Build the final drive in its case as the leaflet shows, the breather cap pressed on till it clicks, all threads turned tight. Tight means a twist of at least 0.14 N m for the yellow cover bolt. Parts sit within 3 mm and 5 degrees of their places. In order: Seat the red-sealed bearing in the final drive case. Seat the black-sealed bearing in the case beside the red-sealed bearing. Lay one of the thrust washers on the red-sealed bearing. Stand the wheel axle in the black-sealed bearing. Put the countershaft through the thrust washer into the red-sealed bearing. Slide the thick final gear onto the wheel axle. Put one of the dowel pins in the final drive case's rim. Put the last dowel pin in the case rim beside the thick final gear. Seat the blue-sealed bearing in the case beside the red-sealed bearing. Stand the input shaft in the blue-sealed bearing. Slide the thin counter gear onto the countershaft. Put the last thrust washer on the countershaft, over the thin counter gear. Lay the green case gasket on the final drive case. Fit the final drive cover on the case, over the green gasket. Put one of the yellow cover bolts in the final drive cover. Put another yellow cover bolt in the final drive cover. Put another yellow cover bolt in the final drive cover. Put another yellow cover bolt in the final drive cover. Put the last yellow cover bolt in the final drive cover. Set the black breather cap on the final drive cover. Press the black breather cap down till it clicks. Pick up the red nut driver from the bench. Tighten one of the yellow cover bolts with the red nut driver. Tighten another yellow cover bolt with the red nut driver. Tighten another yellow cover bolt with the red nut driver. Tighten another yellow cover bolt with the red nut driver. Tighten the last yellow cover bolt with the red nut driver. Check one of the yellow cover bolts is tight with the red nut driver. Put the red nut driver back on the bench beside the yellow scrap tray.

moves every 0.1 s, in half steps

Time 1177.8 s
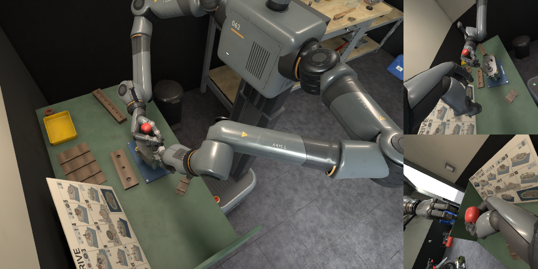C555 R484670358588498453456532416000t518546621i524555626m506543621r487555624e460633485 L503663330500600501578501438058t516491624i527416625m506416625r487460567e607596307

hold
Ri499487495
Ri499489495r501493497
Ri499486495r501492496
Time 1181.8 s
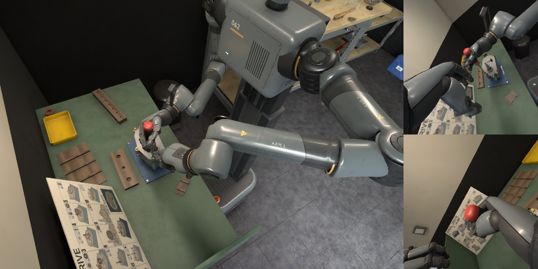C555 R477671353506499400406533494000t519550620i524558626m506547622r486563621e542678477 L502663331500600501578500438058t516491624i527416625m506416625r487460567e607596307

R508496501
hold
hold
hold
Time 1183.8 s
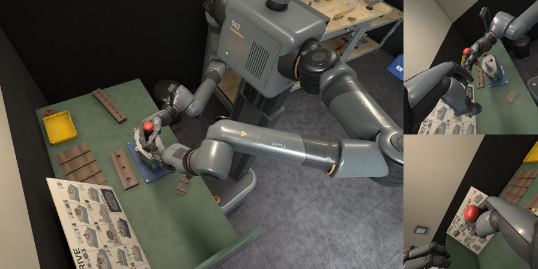C555 R477670353507498400406533493000t519550620i524558626m506547622r486563621e542678477 L502663330500600501578501438058t516491624i527416625m506416625r487460567e607596307

hold
hold
hold
R508496501505502492500t499501500i499487496m500502501
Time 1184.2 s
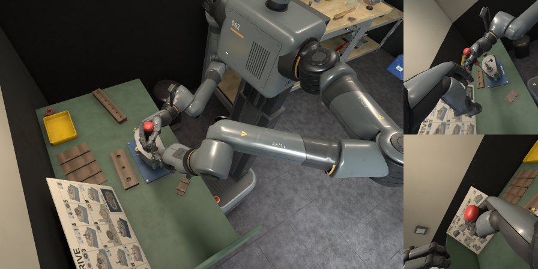C555 R477670353507498400406533493000t518550620i524558626m506547622r486563621e542678477 L503663330500600501578501438058t516491624i527416625m506416625r487460567e607596307

R510496499504500496500t499493502i500495498m500508502r500501500
R510498499502496502500t499482503i501507499m500517502r500504500
R508498499502490506500t498477503i501511499m500514501r500505500
R506498498502482506500i501510499m500514501
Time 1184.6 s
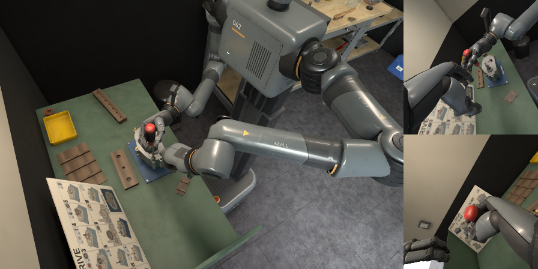C555 R480670352513499401405527487015t517532623i525565625m506562624r486567621e540678479 L503663331499600501579501438058t516491624i527416625m506416625r487460567e607596307

R504500500502478504500
R500500502502484502500r500501500
R500500502500494500500m500502500
hold
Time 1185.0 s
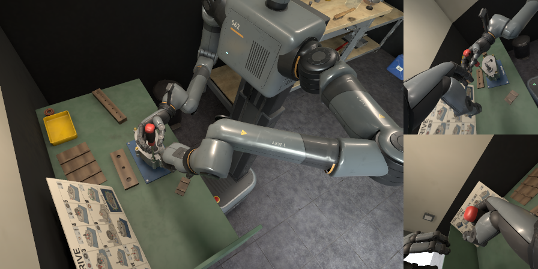C555 R480670353522499403406526478026t517526623i525568625m506568625r486568621e528678485 L502663331500600501578500438058t516491624i527416625m506416625r487460567e607596307

hold
hold
hold
R496500500
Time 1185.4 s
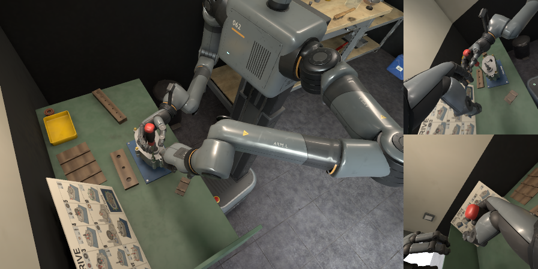C555 R480670353522499403406526478026t517526623i525568625m506568625r486568621e528678485 L503663331500600501578501438058t516491624i527416625m506416625r487460567e607596307

R496500500
Re488498503
hold
hold
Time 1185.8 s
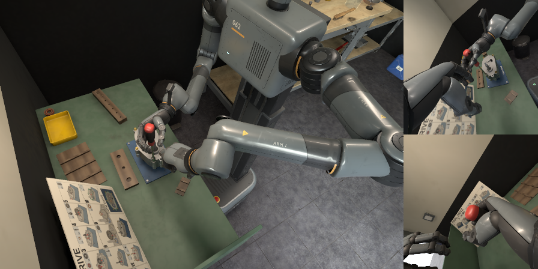C555 R480670352522499403406526478026t517526623i525568625m506568625r486568621e527678485 L503663331500600501579501438058t516491624i527416625m506416625r487460567e607596307

hold
hold
hold
hold
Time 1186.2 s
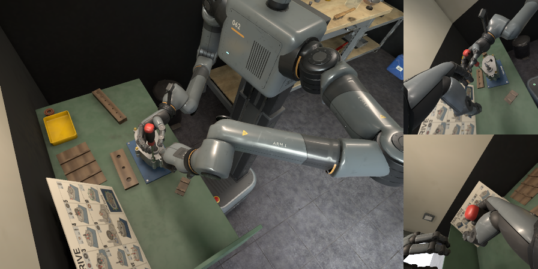C555 R480670352522499403406526478026t517526623i525568625m506568625r486568621e527678485 L503663331500600501579501438058t516491624i527416625m506416625r487460567e607596307

hold
L498514502
L496530502
L494546502
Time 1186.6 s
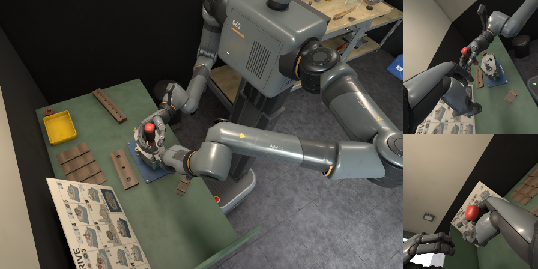C555 R480670352522499403406526478026t517526623i525568625m506568625r486568621e527678485 L502667331500600501578501438058t516491624i527416625m506416625r487460567e606598307

L492562501
L488578503
L488592505
L485596507e468542498
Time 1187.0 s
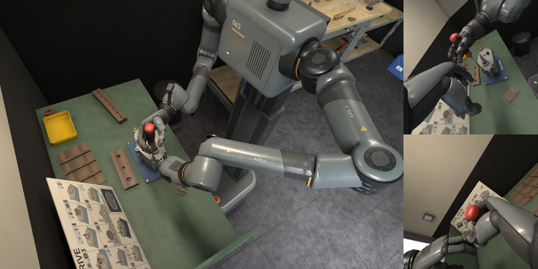C555 R480670352522499402406526478026t517526623i525568625m506568625r486568621e527678485 L500685332500600501578501438058t516491624i527416625m506416625r487460567e601606306

L485596507
L485590507
L485580509
R500498500 L485572511498500500500
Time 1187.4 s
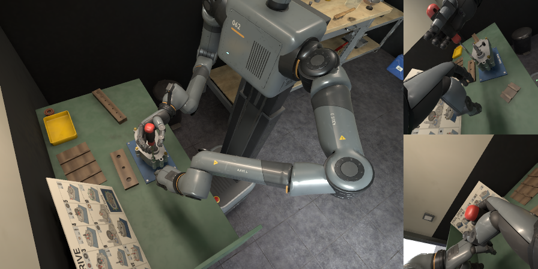C555 R480670352522499402406526478026t517526623i525568625m506568625r486568621e527678485 L496704334500600501578501438058t516491624i527416625m506416625r487460567e594616306

L485566513
L483562515
L483562517e469534512
L483562517e467534514
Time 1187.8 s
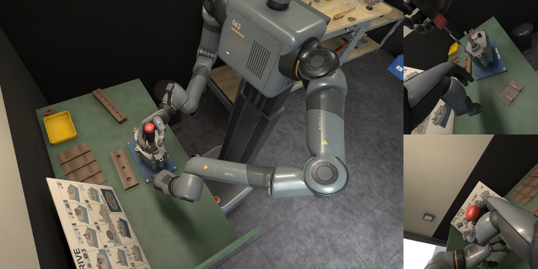C555 R480670352522499403406526478026t517526623i525568625m506568625r486568621e527678485 L493718337500600501578500438058t516491624i527416625m506416625r487460567e587625309

L481562515
L481560515
L483554515
L487542513
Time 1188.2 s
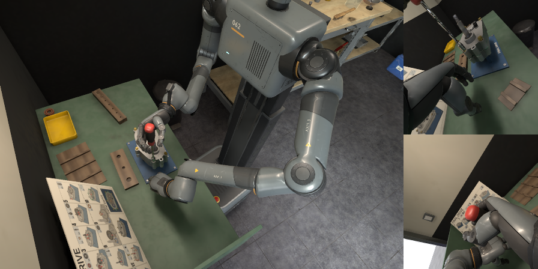C555 R480670352522499402406526478026t517526623i525568625m506568625r486568621e527678485 L489731340500600501578500438058t516491624i527416625m506416625r487460567e580633313

L491530509
L496516504
hold
hold
hold
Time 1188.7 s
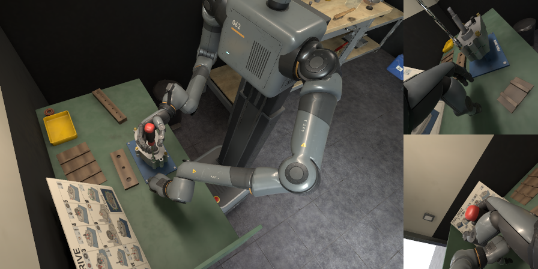C555 R480670352522499403406526478026t517526623i525568625m506568625r486568621e527678485 L488734341500600500579500438058t516491624i527416625m506416625r487460567e578636314

R502494502500486500500t500499500i500501500m500501500r500501500
R502488502500470500500
R504490504500456498500
R509498509500446496500
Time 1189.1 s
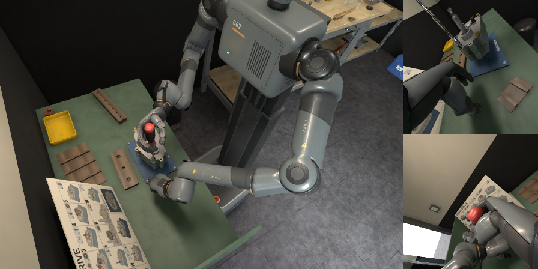C555 R482668353541499409412526460027t517525623i525569625m506569625r485569621e506672492 L488734341500600500579500438058t516491624i527416625m506416625r487460567e578636314

R513500511500436498500
R513500511500430500500
R507500515500426502500e343352460
R503498518500422502500e379370431
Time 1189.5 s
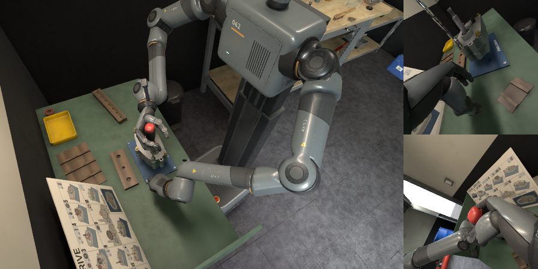C555 R486668356580497440442526422028t517525623i526569625m506569625r485569621e470646490 L488734341500600500579500438058t516491624i527416625m506416625r487460567e578636314

R499498520502422500500e416402413
R499500520504424500500
R500500520506430502500
R503500516506440502500
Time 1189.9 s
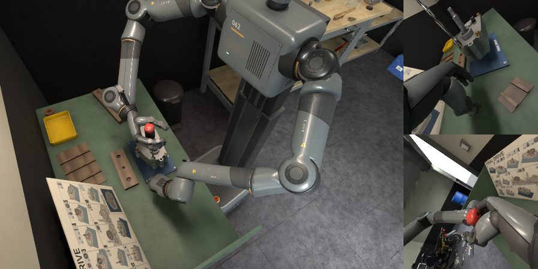C555 R486668362599498490491527404028t517525623i526569625m506569625r485569621e457630471 L488734341500600500579500438058t516491624i527416625m506416625r487460567e578636314

R503500512506450502500
R501500508504462502500
R500500506502478502500
hold
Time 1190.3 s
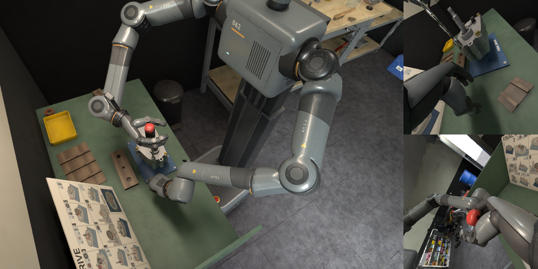C555 R486668365599499517517530406028t517525623i526569625m506569625r485569621e456628459 L488734341500600500579500438058t516491624i527416625m506416625r487460567e578636314

hold
hold
hold
hold
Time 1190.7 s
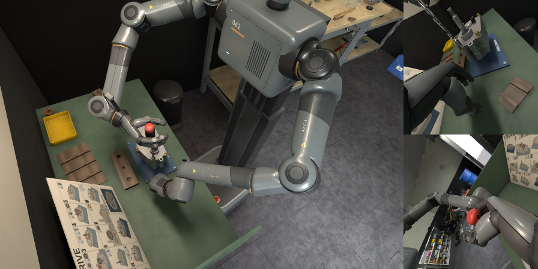C555 R486668365598499518517530406028t517525623i526569625m506569625r485569621e456628458 L488734341500600500579500438058t516491624i527416625m506416625r487460567e578636314

R502500498
R504502498
hold
R502500500
hold
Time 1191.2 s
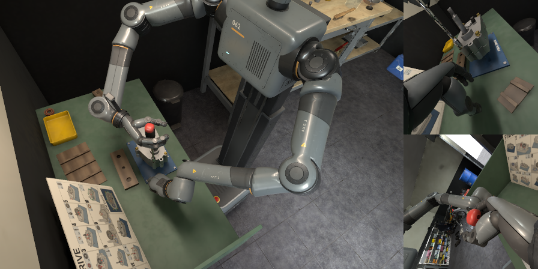C555 R487668365598499518517530406028t517525623i526569625m506569625r485569621e456628458 L488734341500600500579500438058t516491624i527416625m506416625r487460567e578636314

hold
R500500500508500501500t500505500i499494500m500495500r500495500
R500500500514502501500
R500500500510502501500i499494500m500495500r500495500
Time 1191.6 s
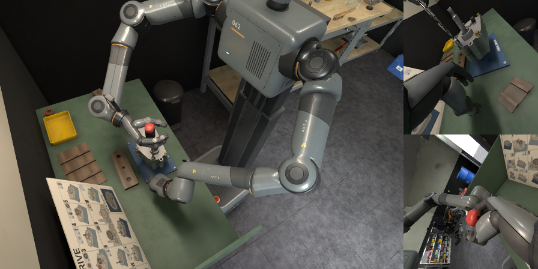C555 R487668365599498517517536408019t517529623i525564625m506565625r486565621e455627458 L488734341500600500579500438058t516491624i527416625m506416625r487460567e578636314

R500498500504498500500t500503501i499494500m500495500r500495500
R500498500t500503501i499494500m500495500r500495500
Rt500504500i499494500m500495500r500495500
Rt500506500i499493500m500494500r500495500
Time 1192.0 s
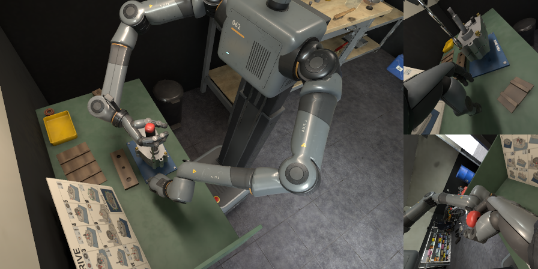C555 R487668365598498518518536409010t516531624i524557625m506559625r486560621e455627458 L488734341500600500579500438058t516491624i527416625m506416625r487460567e578636314

Rt500507500i499493500m500494500r501494500
R500500498500514500500m500494500r501494500
R500502496502532500500t501507499i500497499m500495499r501493499
R500502494504548500500t501510499r501493499
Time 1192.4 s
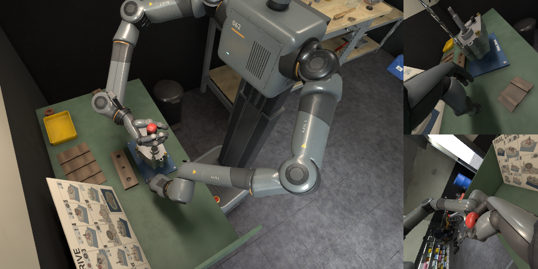C555 R487668363600499503504536407006t516531625i524555626m506552625r487557622e455627463 L488734340500600501579500438058t516491624i527416625m506416625r487460567e578636314

R499502490504560500500t501512497i499491497m500499499r501490499e507500591
R493504487504574498500t501515495i499488496m500498499e517508600
R489508487504580498500t502521493i499486495m500497499
R489508491506576498500
